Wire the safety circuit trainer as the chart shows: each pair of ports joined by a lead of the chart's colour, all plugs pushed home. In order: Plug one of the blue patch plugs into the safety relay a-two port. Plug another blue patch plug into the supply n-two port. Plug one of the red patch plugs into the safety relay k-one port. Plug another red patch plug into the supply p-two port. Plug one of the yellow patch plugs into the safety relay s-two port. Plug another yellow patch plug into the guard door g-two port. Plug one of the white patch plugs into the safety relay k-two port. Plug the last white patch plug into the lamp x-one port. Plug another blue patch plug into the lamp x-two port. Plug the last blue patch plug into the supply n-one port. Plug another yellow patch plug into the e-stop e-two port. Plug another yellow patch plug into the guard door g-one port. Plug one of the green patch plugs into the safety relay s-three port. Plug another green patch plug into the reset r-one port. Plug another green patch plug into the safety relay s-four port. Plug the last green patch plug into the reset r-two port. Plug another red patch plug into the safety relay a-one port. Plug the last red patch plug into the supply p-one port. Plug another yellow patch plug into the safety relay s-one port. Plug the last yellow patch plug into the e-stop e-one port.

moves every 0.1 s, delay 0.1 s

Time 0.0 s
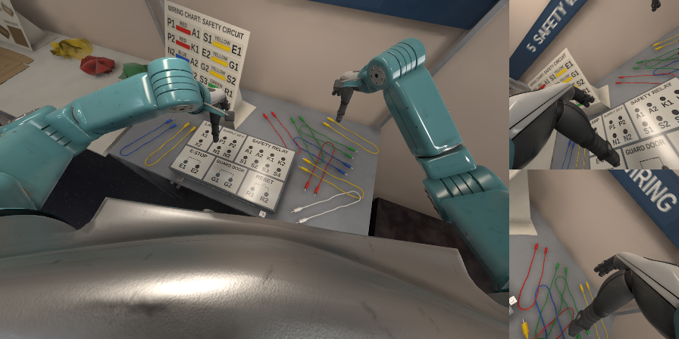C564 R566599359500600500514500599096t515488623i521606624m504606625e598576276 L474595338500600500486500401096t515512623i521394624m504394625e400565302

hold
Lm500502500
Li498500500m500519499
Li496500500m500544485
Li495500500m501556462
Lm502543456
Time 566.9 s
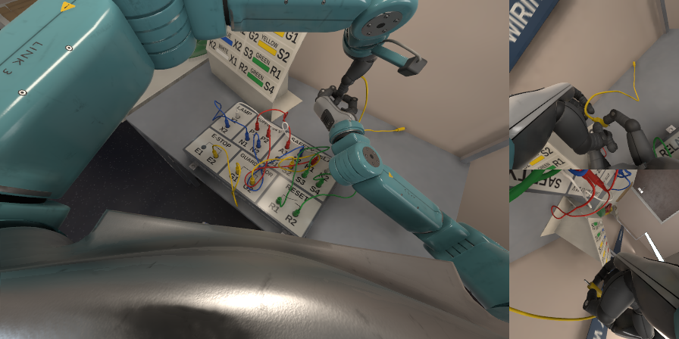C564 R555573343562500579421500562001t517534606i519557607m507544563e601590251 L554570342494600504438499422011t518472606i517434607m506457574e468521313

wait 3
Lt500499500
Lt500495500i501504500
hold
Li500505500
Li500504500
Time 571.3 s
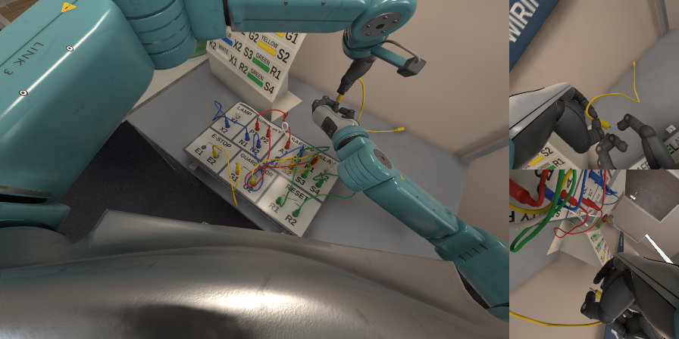C564 R554581339555521581417500556009t518530606i518565608m506543574e605588249 L554570342494600504438499421000t518464607i519446609m507455563e468521313

R516519487484500510500
R522518485484502510500
R526515484485504511500
R529513484485507511500
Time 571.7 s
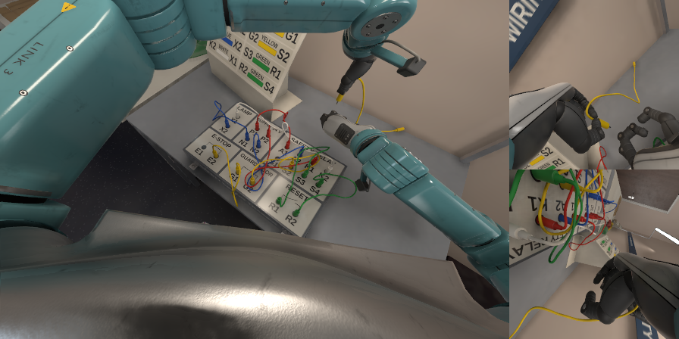C564 R562590333550547573418500557009t518530606i518565608m506543574e613582244 L554570342494600504438499422000t518464607i519446609m507455563e468521313

R531511485486509510500 L498492499501499500500
R533509487487510510500 L495481497501497500500
R534507488488511511500 L484483491500496500500
R533504489489511511500 L471497483500495500500e474488507
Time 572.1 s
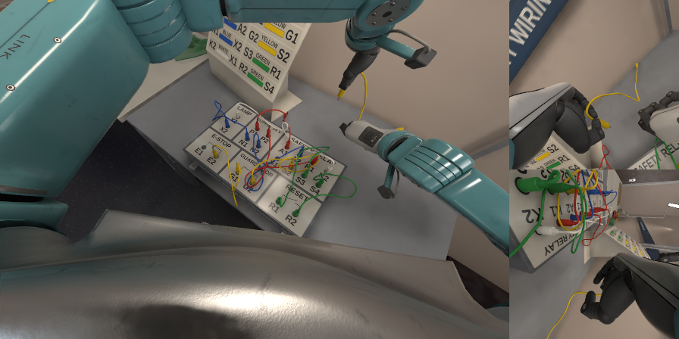C564 R573595326549566557424500565009t518530606i518565608m506543574e621573237 L553566342494600505440500420000t518464607i519446609m507455563e467519313

R532502492489511511500 L464512480500495500500t501493496i502508495
R531501494489512511500 L464523480500494500500t501492495i502509494
R530500496489512512500 L468531481500494500500t501490495i502510494
R529498499490511512500 L470535482500494500500t501489494i502511493
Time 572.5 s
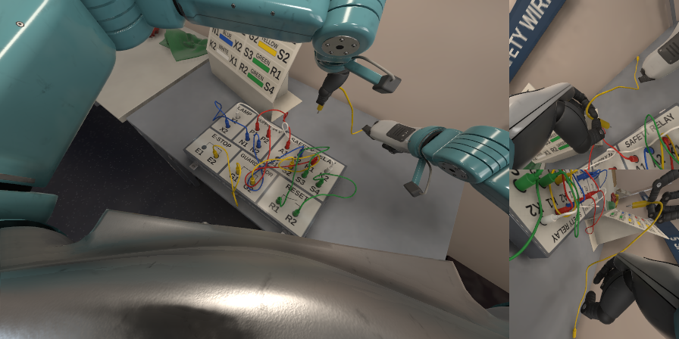C564 R589597322544583534438500578009t518530606i518565608m506543574e628562232 L538572333495600505447501415000t518464607i519446609m507455563e455517316

R527496501491510513500 L471536482500495501500
R525496503491509514500 L472536483500495501500
R522495506491508515500 L474537484500494500500e489516503
R520494508492508515500 L476539486500494500500t501492496i502508495e490518503
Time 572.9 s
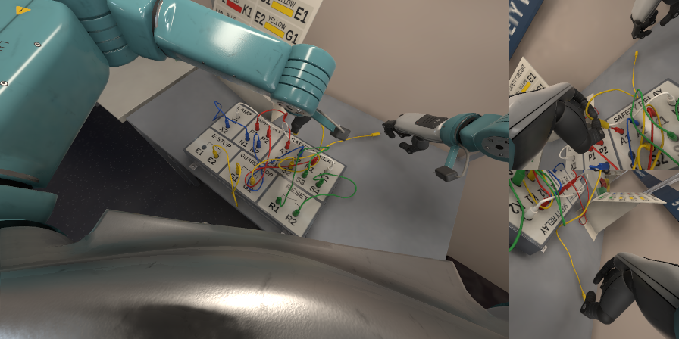C564 R599596322530594517450501586009t518530606i518565608m506543574e631553230 L526587326494600505454502411000t518464607i519446609m507455563e448524319

R518493509492507516500 L479537488500495500500t500494497i501506496e493520502
R516493511492506516500 L484531491500496500500e496518501
R513492514492505516500 L491523494
R511493515492504517500 L495516496499499501500t501494497
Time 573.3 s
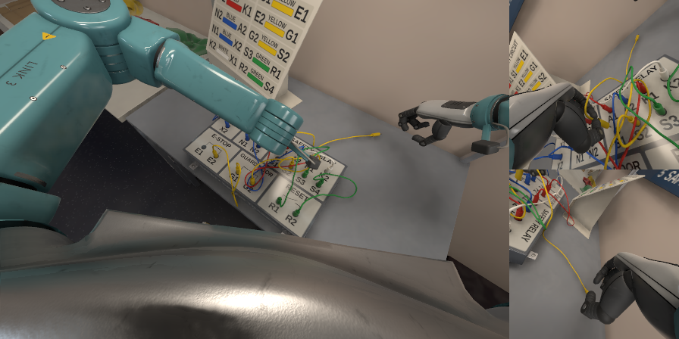C564 R606593325507600503459500591009t518530606i518565608m506543574e631553233 L518601321494600505460502408000t517464607i519446609m507455563e444531319

R508494514494503515500 L498508499
R505495512495503512500 L500503500
R503496508497502508500 L500501500
R501498504498501504500
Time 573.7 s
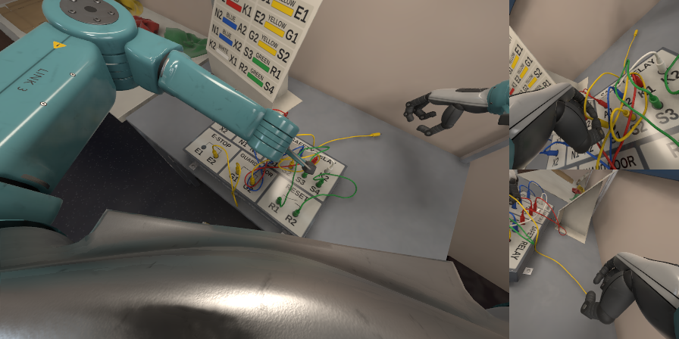C564 R608590330486599494463500593009t518530606i518565608m506543574e628558242 L517604320494600504461501408000t518464607i519446609m507455563e444534319

R500499502
R500500501500500500500
hold
hold
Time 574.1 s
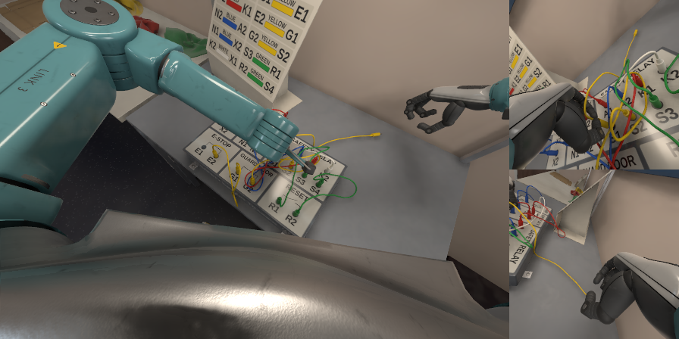C564 R608590331484598493463501593009t518530606i518565608m506543574e627559244 L517604320494600504460501408000t518464607i519446609m507455563e444534319

L501501501503500500500
L501502503504500501500
L501503502503500501500
L500504501
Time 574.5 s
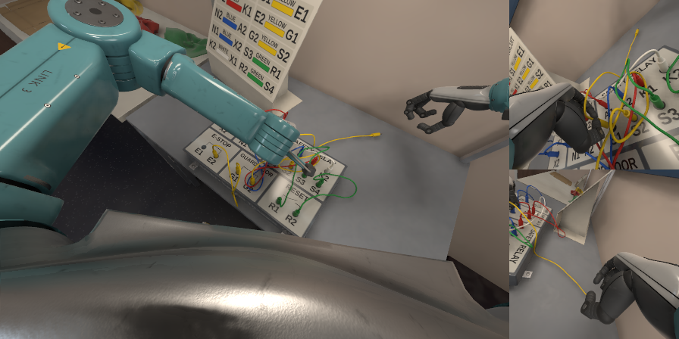C564 R608590331484599493463501593009t518530606i518565608m506543574e627559244 L517605321493599507460504408000t518464607i519446609m507455563e445534319

L500504499
L501502499
L501501499
L500502500
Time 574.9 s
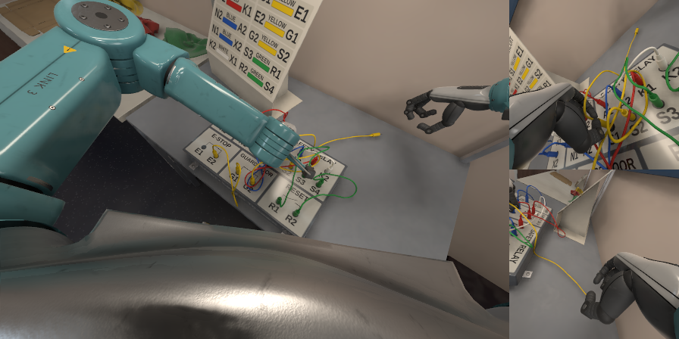C564 R608590331484599493463501593009t518530606i518565608m506543574e627559244 L517606321493599508461505408000t518464607i519446609m507455563e446535319

L500503500
L500503500
L500503499
L500503500t501493497i502507496
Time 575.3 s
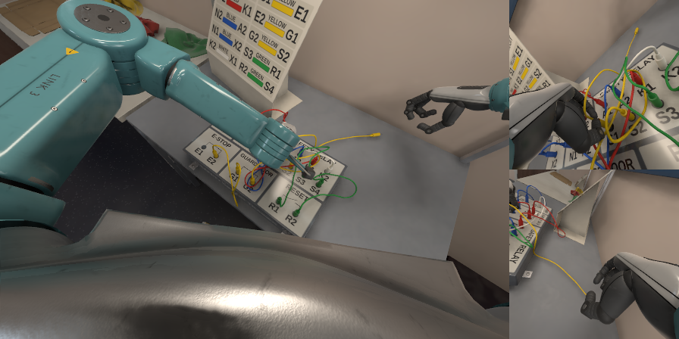C564 R608590331484599493463501593009t518530606i518565608m506543574e627559244 L517607321493599509461505408000t518464607i519446609m507455563e446536319

Lt501492496i502508495
Li502509494
Lt501490495i501510494
Lt501489494i501511493
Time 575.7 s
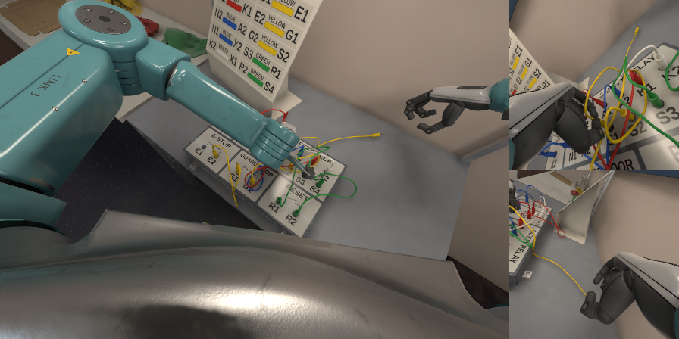C564 R608590331484599493463501593009t518530606i518565608m506543574e627559244 L517607321493599509461505408000t518464607i520446609m507455563e446536319

hold
hold
L499499499
L499497499
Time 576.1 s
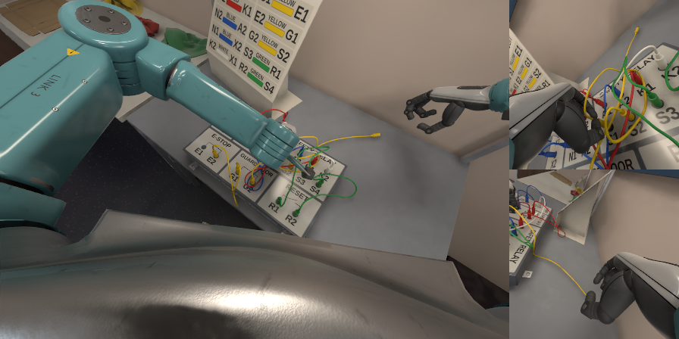C564 R608590331484599493463501593009t518530606i518565608m506543574e627559244 L517607321493599508461505408000t517464607i519446609m507455563e446536319

L500497499
L500498499
L500500499
L500501500
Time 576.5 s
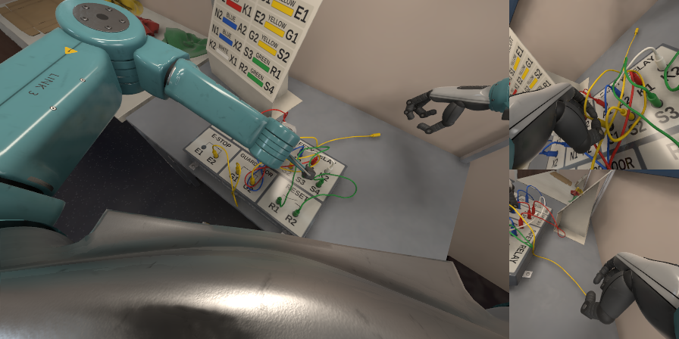C564 R608590331484599493463501593009t518530606i518565608m506543574e627559244 L517606320493599508461505408000t517464607i519446609m507455563e446536319

L500503500
L500504500
hold
hold
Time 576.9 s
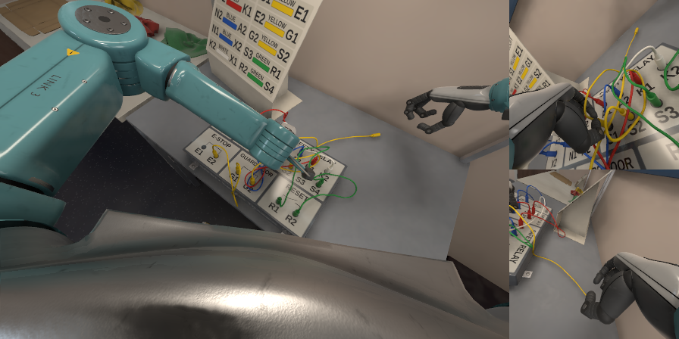C564 R608590331484599493463501593009t518530606i518565608m506543574e627559244 L517607320493599509461505408000t517464607i519446609m507455563e446536319

L499502500
hold
hold
hold
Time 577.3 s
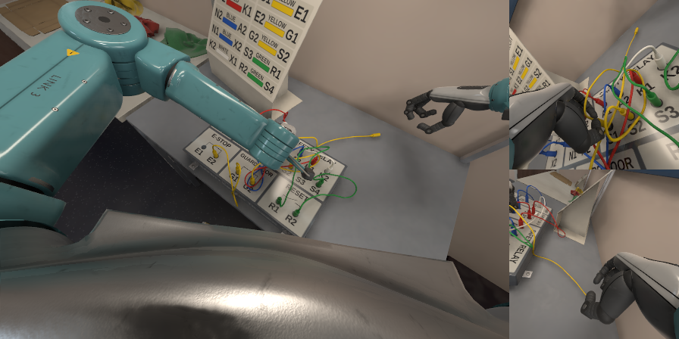C564 R608590331484599493463501593009t518530606i518565608m506543574e627559244 L517607320493599509461505408000t517464607i519446609m507455563e446536319

L500500500
L500497500
L499497500
hold
L499500500
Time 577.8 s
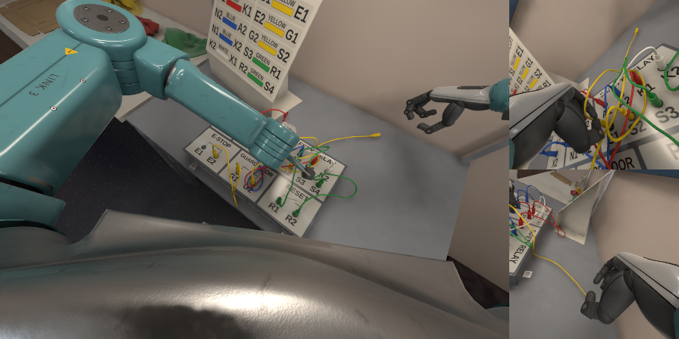C564 R608590331484599493463501593009t518530606i518565608m506543574e627559244 L517606320493599508461505408000t517464607i519446609m507455563e446536319

L499501500
L500503500
L500504500
hold
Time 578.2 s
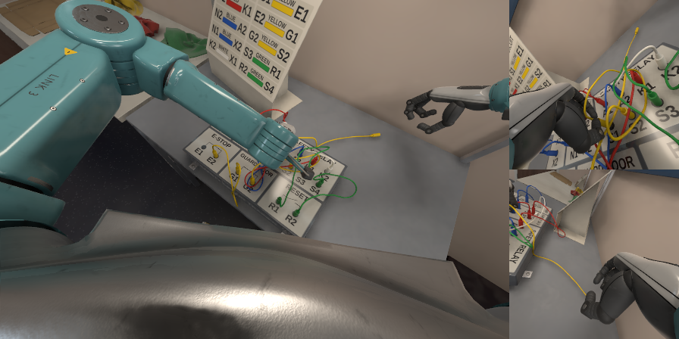C564 R608590331484599493463501593009t518530606i518565608m506543574e627559244 L517607320493599508461505408000t517464607i519446609m507455563e446536319

Le501497500
L500502500
hold
R500500500
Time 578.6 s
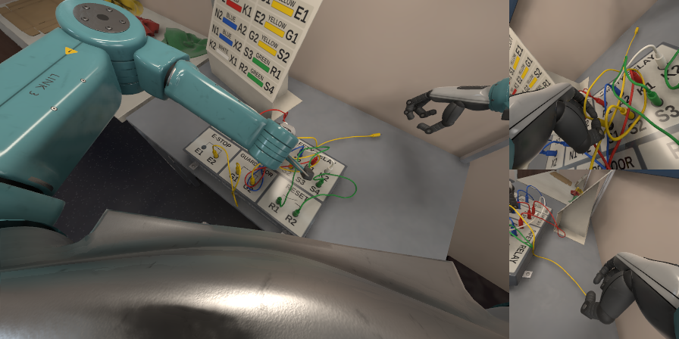C564 R608590331484599493463500593009t518530606i518565608m506543574e627559244 L517607321493599509461505408000t517464607i519446609m507455563e446536319

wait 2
L500503499
L500504499
L500505500
hold
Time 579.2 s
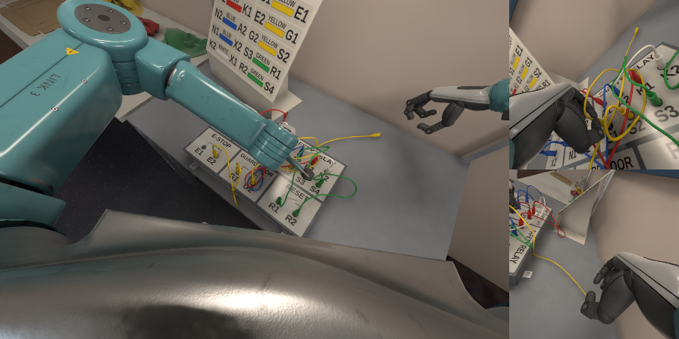C564 R608590331484599493463501593009t518530606i518565608m506543574e627559244 L517607320493599509461505408000t517464607i519446609m507455563e446536319

L500503500
hold
hold
L499503500497500497500t502486492i503514491
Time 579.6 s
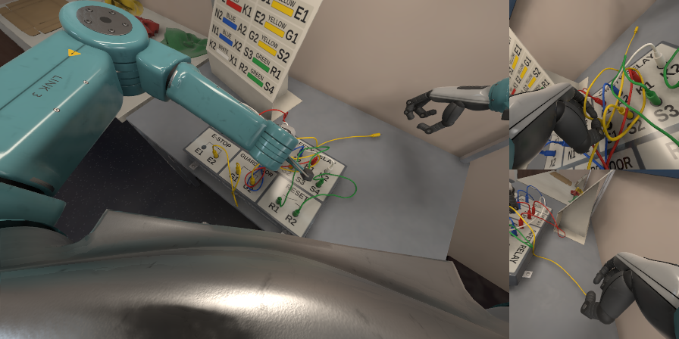C564 R608590331484599493463501593009t518530606i518565608m506543574e627559244 L517608321493599509461505408000t517464607i519446609m507455563e446536319

L499504500495500494500t502485491i503515490
L499507500496500494500
L500510499497501496500
L500513498
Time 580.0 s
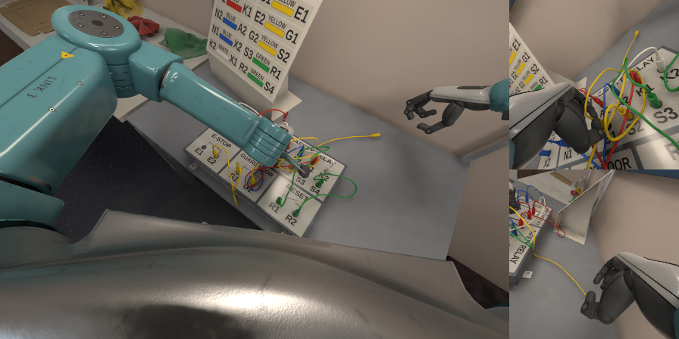C564 R608590331484599493463500593009t518530606i518565608m506543574e627559244 L517609321499600504461504408000t517464607i519446609m507455563e442538319

L499515499
L499514500499500500500
L499515499
L499515499
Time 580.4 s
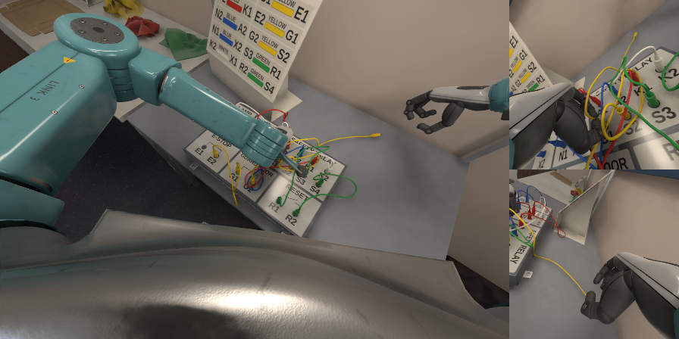C564 R608590331484599493463500593009t518530606i518565608m506543574e627559244 L518610321502600503460504408000t517464606i519446608m507455563e441540320

hold
hold
R505509509 L499507499
R509519518501501499500 L499502499t502492498i501506496m500501502
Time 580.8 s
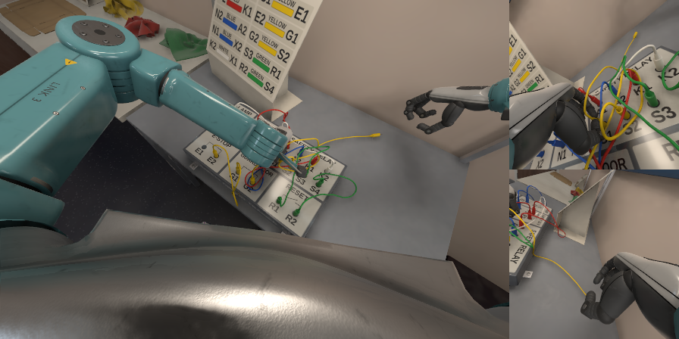C564 R608590331484599493463500593009t518530606i518565608m506543574e627559244 L518611321502600503460504408000t517465605i519446608m507455563e441540320

R513528525501503496500 L499499499t499506503i498488501m500502507e501496500
R515532528502505494500 L499495499500500500500t498518502i497477501m500500508e500493501
R515536529502505494500 L500486500t498520502i497477501m500501509
R515537530503505494500 L500478500t499515501i498484500
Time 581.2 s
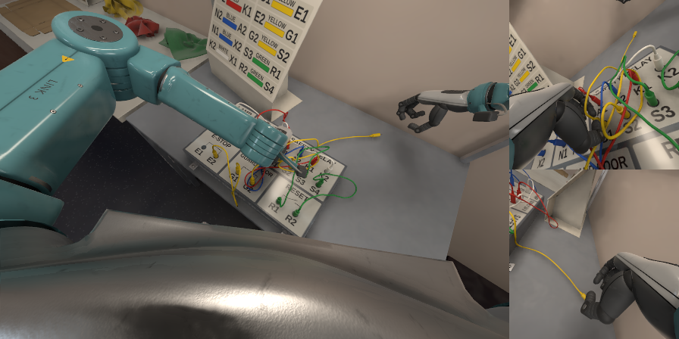C564 R613600340488599495466501594009t518530606i518565608m506543574e623563251 L517610320501600502460502408008t516470608i518437609m507456569e441538319

R515537530503506493500 L500470500t500507500
R514537527502506493500 L500466500i499497500
R511530520502504494500 L500473500e499481499
R507522512501502496500 L500486500
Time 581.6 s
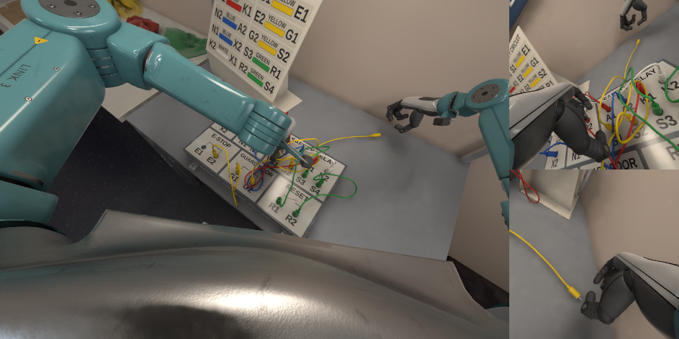C564 R619616353496600498474501597009t518530606i518565608m506543574e615568261 L517598320501600502460503408031t515485608i516421609m507457574e439532320

R503512505501501497500
R501505502
hold
R500501500500501500500
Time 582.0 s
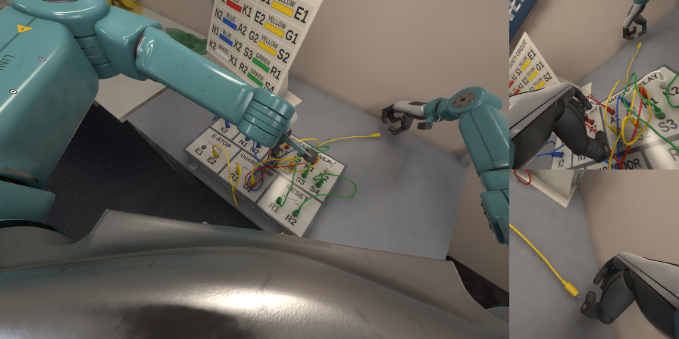C564 R621622356500600499476501597009t518530606i518565608m506543574e612569265 L517595320501600502460503408031t515485608i516421609m507457574e439529320

hold
hold
R495507496500502501500
R490515492500504501500
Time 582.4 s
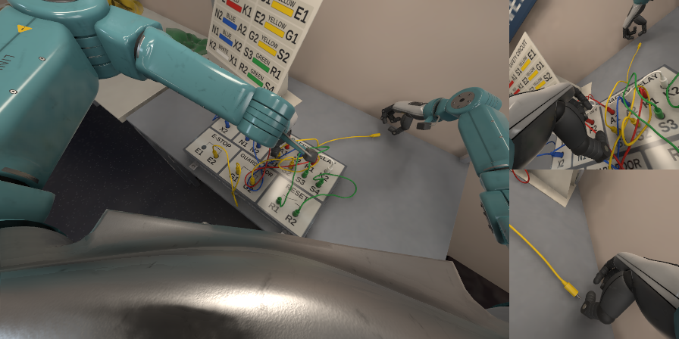C564 R621623356500600499476501597009t518530606i518565608m506543574e612569265 L517595320501600502460503408031t515485608i516421609m507457574e439529320

R490520492500503501500
R493520496500502501500
R496517498
R498511499500501500500
